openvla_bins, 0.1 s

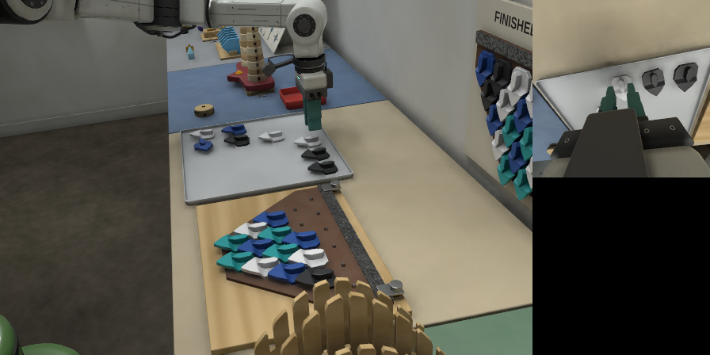R 105 -124 1198, 10 87 48, 16 46 -87, 23. Base. Camera 1334, -10 -87 -48

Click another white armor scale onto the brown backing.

129 134 132 128 128 128 62 128 128 128
